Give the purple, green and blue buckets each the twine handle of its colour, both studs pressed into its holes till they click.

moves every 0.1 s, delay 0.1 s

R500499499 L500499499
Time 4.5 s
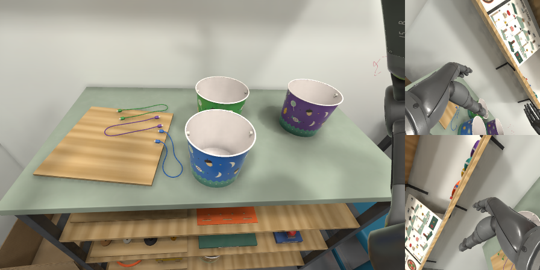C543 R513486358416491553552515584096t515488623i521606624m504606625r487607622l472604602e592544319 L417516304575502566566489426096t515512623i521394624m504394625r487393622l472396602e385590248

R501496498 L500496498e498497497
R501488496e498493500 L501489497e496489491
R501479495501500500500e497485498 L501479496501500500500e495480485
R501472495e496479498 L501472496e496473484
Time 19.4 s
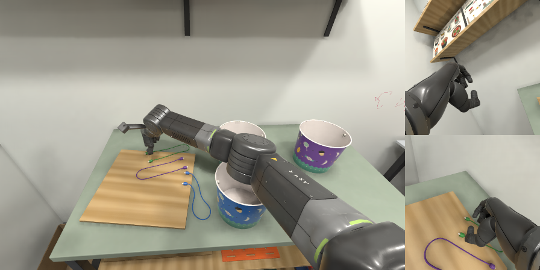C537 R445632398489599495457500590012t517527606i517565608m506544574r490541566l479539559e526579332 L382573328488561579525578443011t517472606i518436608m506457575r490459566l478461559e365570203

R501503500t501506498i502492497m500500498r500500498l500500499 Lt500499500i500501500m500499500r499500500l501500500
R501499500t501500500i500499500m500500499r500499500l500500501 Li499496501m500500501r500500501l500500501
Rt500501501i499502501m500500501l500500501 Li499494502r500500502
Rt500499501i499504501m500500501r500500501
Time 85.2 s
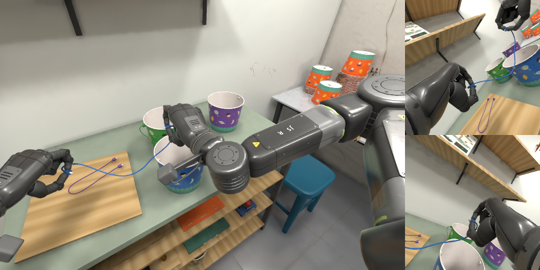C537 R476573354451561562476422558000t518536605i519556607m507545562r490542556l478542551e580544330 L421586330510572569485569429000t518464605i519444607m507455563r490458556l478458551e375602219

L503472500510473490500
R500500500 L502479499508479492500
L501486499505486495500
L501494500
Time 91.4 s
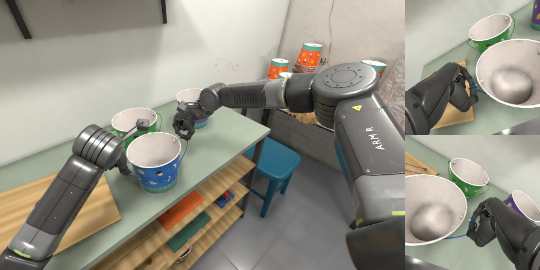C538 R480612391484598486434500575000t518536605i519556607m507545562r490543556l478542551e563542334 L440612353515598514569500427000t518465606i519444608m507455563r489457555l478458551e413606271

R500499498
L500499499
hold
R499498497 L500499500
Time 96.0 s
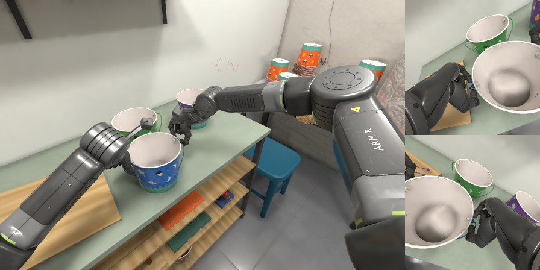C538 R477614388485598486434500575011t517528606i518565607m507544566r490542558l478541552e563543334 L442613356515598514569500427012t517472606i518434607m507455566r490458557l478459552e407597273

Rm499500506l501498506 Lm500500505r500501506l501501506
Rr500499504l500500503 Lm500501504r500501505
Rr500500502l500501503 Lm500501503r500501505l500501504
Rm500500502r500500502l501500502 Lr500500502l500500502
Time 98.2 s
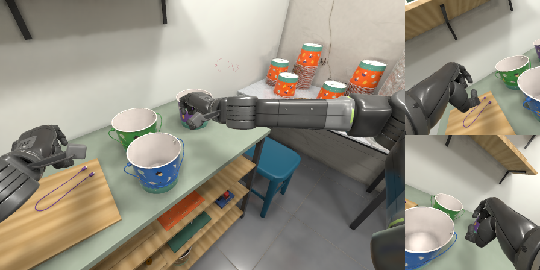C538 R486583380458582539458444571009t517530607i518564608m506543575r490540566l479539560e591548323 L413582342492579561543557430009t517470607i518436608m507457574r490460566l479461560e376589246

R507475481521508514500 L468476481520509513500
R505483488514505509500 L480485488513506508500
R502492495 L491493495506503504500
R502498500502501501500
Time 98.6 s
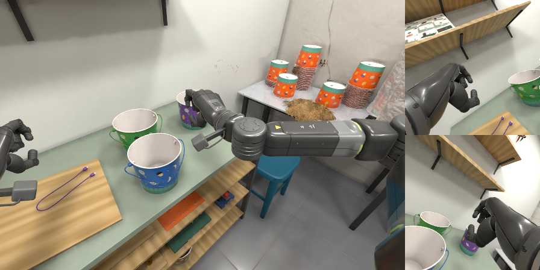C537 R489573375451561562475422557009t517530607i518564608m506543575r490540566l479539560e597559322 L402574337489561578525578443009t517470607i518436608m507457574r490460566l479461560e369587225

R500500501 L499499500
hold
R500499499
hold
hold
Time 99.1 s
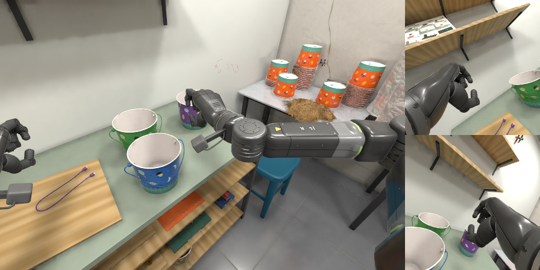C537 R488573375451560563475421557009t517530607i518564608m506543575r490540566l479539560e597559321 L401574337488560579524579443009t517470607i518436608m507457574r490460566l479461560e368587223

R501500500
hold
R501500500
hold
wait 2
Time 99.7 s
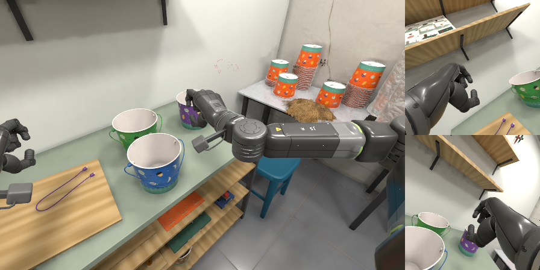C537 R489574375451560563475421557009t517530607i518564608m506543575r490540566l479539560e597559321 L401574337488560579524579443009t517470607i518436608m507457574r490460566l479461560e368587223

B503497500
B510488500
B517478500
L503501505500500500500 B519475500
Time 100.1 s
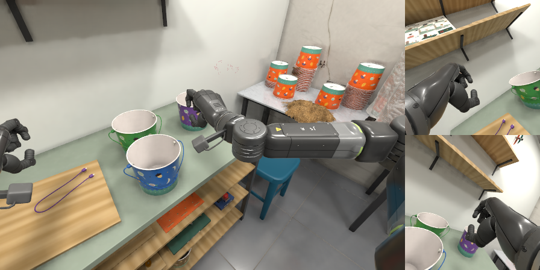C537 R489573375451560563475421556009t517530607i518564608m506543575r490540566l479539560e597559322 L401573337489560579524579444009t517470607i518436608m507457574r490460566l479461560e369587224

B514481500
hold
hold
hold
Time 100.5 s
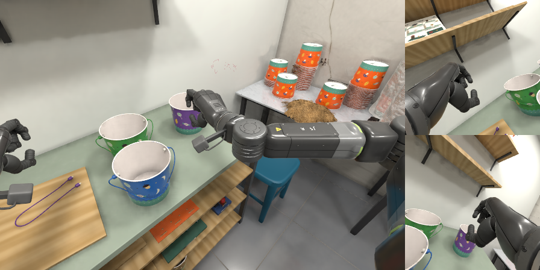C538 R488575374450561562476422557009t517530607i518564608m506543575r490540566l479539560e595559318 L401574336488561579524579443009t517470607i518436608m507457574r490460566l479461560e367587220

hold
hold
hold
hold
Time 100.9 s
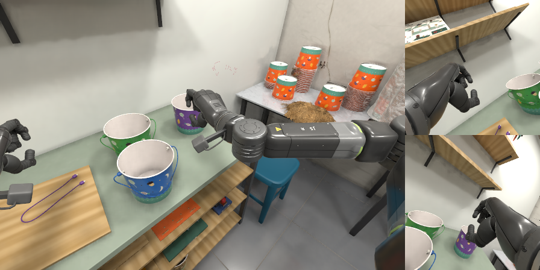C537 R489574375451560563475421557009t517530607i518564608m506543575r490540566l479539560e597559322 L401574337489560579524579444009t517470607i518436608m507457574r490460566l479461560e369587223

hold
hold
hold
hold
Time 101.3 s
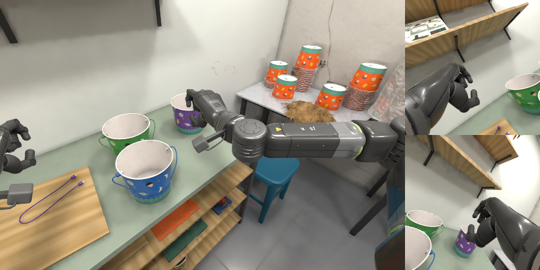C537 R489574375451560563475421557009t517530607i518564608m506543575r490540566l479539560e597559321 L401574337489560579524579443009t517470607i518436608m507457574r490460566l479461560e368587223

R507499503 L499505503498498498500
R515499507 L496512508495495496500
R528499513 L491525516489490492500
R536498516 L487536523485486488500
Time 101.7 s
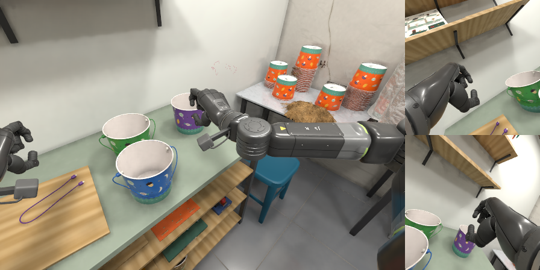C537 R492574377451560563475421557009t517530607i518564608m506543575r490540566l479539560e599559320 L400577339488564576530575441009t517470607i518436608m507457574r490460566l479461560e369588225

R535499515 L485544528482483486500
R525499511 L484547530480481485500e519508544
R513499506 L482550532479480484500e522505547
L480551532479480483500
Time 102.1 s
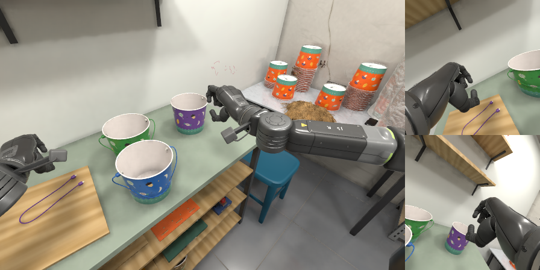C537 R504574382451560563475421557009t517530607i518564608m506543575r490540566l479539560e607560311 L394596350487583554557550435009t517470607i518436608m507457574r490460566l479461560e375593239

L481551532479480483500
L482549530479481484500
L484546527482483486500
L486544523485485489500
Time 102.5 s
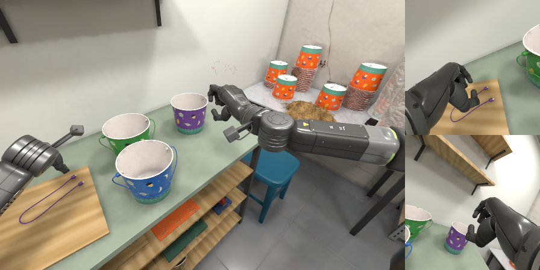C537 R505574382451560563475421557009t517530607i518564608m506543575r490540566l479539560e608560310 L387617361498597524581516444009t517470607i518436608m507456574r490460566l479461560e386594258

R500498498 L490540516489489492500
L493535509493493495500
L495525503
L497515500500498500500
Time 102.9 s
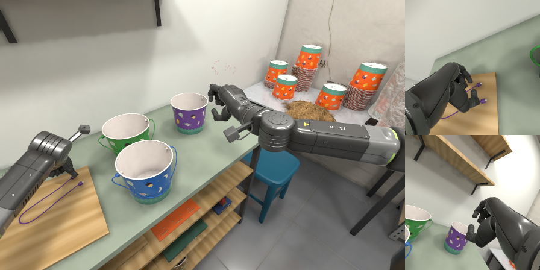C537 R505574382451560563476421557009t517530607i518564608m506543575r490540566l479539560e608560310 L384633366506599511589500454009t517470607i518436608m507456574r490460566l479461560e397592270

L499506499
hold
hold
hold
hold
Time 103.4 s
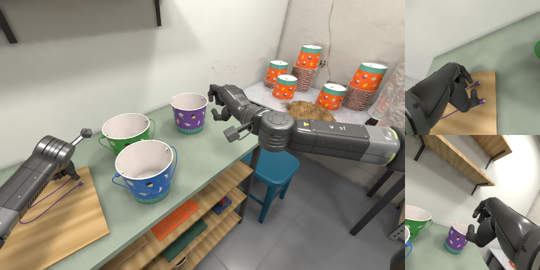C537 R505574382451560563476421557009t517530607i518564608m506543575r490540566l479539560e608560310 L384636367505599511589500455009t517470607i518436608m507456574r490460566l479461560e399593270

L499499499
R498498498
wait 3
L498501500500501500500
L496504502500502500500
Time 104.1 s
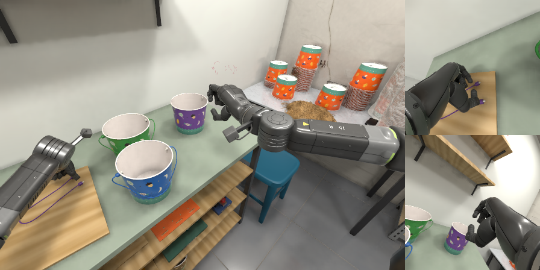C537 R504573382451560563475421557009t517530607i518564608m506543575r490540566l479539560e608559310 L384636367505599511589500455009t517470607i518436608m507456574r490460566l479461560e399593270

L494508504500504500500
L493510505500504500500
L494512504500503500500
L497512502t500497500i500503500
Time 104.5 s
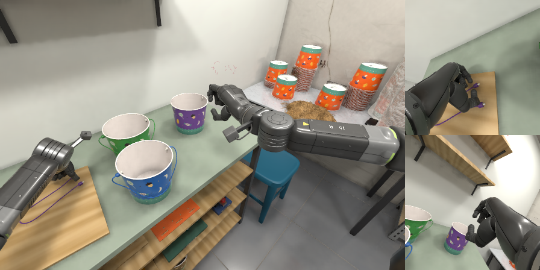C537 R504573382451560563476421557009t517530607i518564608m506543575r490540566l479539560e608559310 L382639369506599510587500451009t517470607i518436608m507456574r490460566l479461560e400593271

L499510500t500495500i500505500
L499507499
Lt500497500i501505500
Lt500498500i501505500
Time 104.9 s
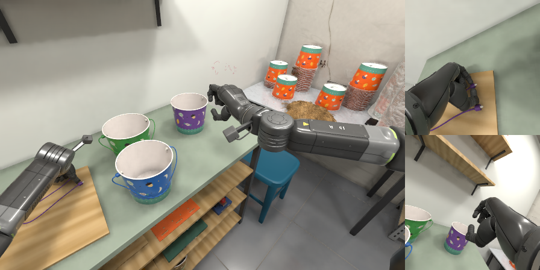C537 R504573382451560563476421557009t517530607i518564608m506543575r490540566l479539560e608559310 L381643369506599510587500450003t518466607i518440608m507457574r490460566l479461560e402594272

Lt500503500i500501500
Lt501496496i501505496m500500498r500500498l500500498
L500499498t501489493i502511492m500500497r500500497
L500495498t502484491i503514491m500500497l501500497e496496499
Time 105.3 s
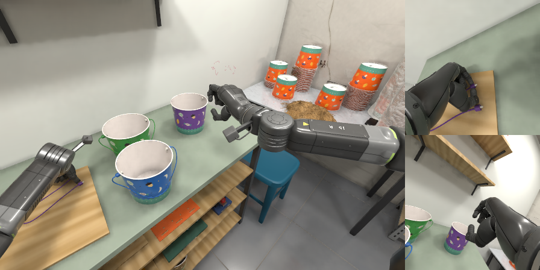C537 R504573382451560563476421557009t517530607i518564608m506543575r490540566l479539560e608559310 L381644370506599510587500450002t518467606i519443607m507456574r490460566l479461560e402594272

L499489499m500500497r500500497l501499497
L499485499t502485492i503515492m500500497r500500497
L500485499t502485493m500500497l501500498
L500488499m500500497r500500497l500500498
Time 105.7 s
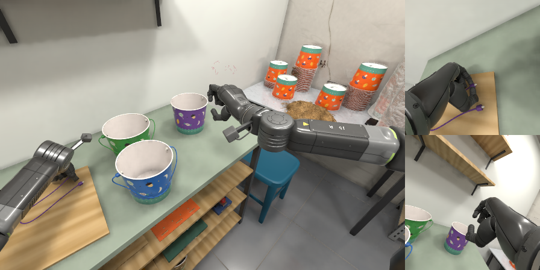C537 R504573382451560563475421557009t517530607i518564608m506543575r490540566l479539560e608560310 L381641369506599510587500450000t518464605i519444606m507456570r490460562l479460556e400592272

Lt502485492m500500497l500500498
hold
Lm500500497r500499497l500499498
hold
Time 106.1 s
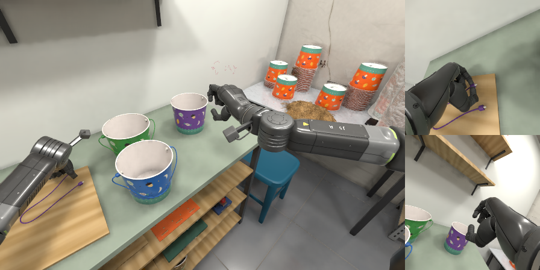C537 R504573382451560563476421557009t517530607i518564608m506543575r490540566l479539560e608560310 L381638369506599510587500450000t518464605i519444607m507456566r490460559l479460554e400591272

hold
L502499496500505500500m500499498r500499499l500499499
L504499493500510500500
L506499487500519499500
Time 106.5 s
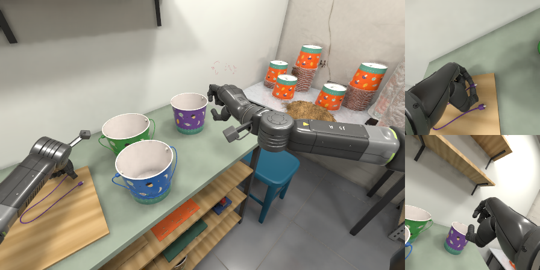C537 R504573382451560563476421557009t517530607i518564608m506543575r490540566l479539560e608560310 L381638369506599510585500447000t518464605i519444607m507456563r490459557l478459552e399591271

L509499483501526499500r500499499l500500499
L511499481501530499500
L513499481500531500500
L514498480500533500500
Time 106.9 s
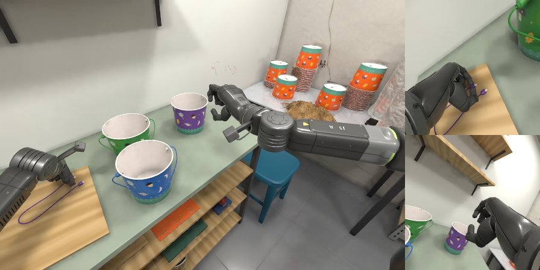C537 R504573382451560563475421557009t517530607i518564608m506543575r490540566l479539560e608560311 L386638363510599508561500421000t518464605i519444607m507455562r490458556l478458551e391596262

L515499479500534500500e481499476
L515499479500535499500
L515499479500535499500
L514499480500533499500
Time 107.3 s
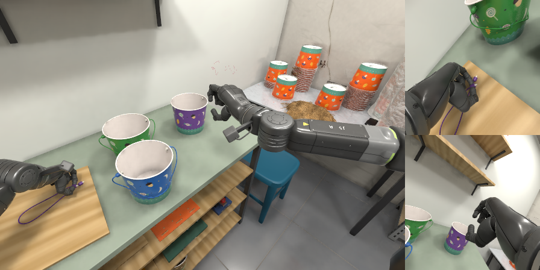C537 R504573382451560563476421557009t517530607i518564608m506543575r490540566l479539560e608560311 L392638355511599502519500402000t518464605i519444607m507455562r490458556l478458551e384596252

L514499481500532499500
L514499481500533499500
L515499480500534499500
L515498479500535500500
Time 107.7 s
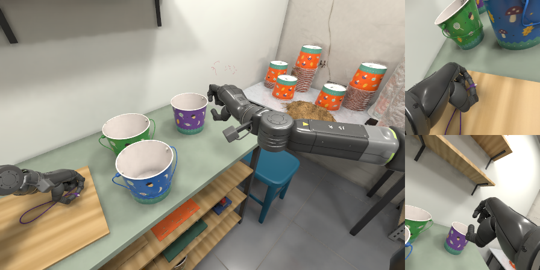C537 R504574382451560563475421557009t517530607i518564608m506543575r490540566l479539560e608560311 L398638347512599497474500403000t518464605i519444607m507455562r490458556l478458551e381595249

L516498479500535500500
L516498479500536500500
L516499479500535499500
L516499479500535499500
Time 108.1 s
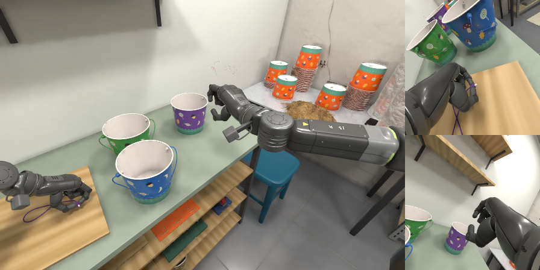C537 R504573382451560563475421557009t517530607i518564608m506543575r490540566l479539560e608560311 L404638339509599492432500427000t518464605i519444607m507455562r490458556l478458551e382595250

L516500479500535500500
L516499479500534500500
L515499480499532500500
L515499480499532500500
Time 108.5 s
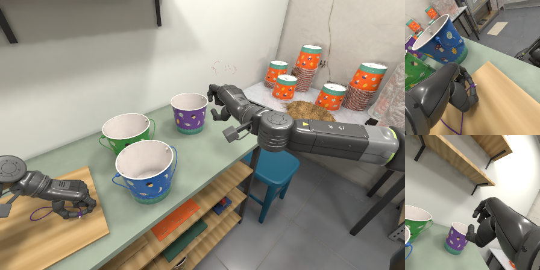C537 R504574382451560563475421557009t517530607i518564608m506543575r490540566l479539560e608560311 L410638331505599489406501466000t518464605i519444607m507455562r490458556l478458551e384595254

L515500479499533500500e506494513
L514500481500531500500
L512502483500527500500
L509506488500519500500
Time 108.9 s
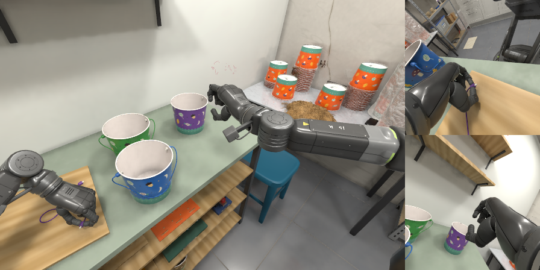C537 R504573382451560563476421557009t517530607i518564608m506543575r490540566l479539560e608559310 L416638323499599488400500509000t518464605i519444607m507455562r490458556l478458551e387593259

L504510493500510500500t501488494i502512492
L501511496500504500500t501496498i501504498
L500510498t500501500i499500500
Li499499500
